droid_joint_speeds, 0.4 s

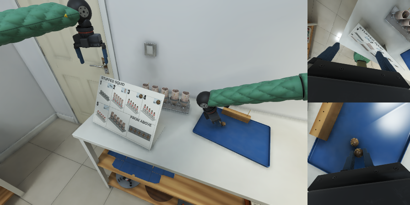R joints 100 49 -126 111 70 -91 -25, 699 -382 39, 0 -56 -83, -100 0 0, 25. L joints 105 51 -93 97 -80 97 -133, 806 298 375, 0 0 -100, 0 -100 0, 110. Torso joints 732. Base. Camera 151 0 642, 77 0 -63, 0 -100 0

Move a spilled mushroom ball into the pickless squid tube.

[-0.08, 0.29, 0.27, 0.04, 0.21, 0.39, -0.27, 0.79, 0.01, 0.00, 0.00, -0.01, 0.01, 0.01, 0.00, 0.00, -0.011, 0.000, 0.000, 0.000]
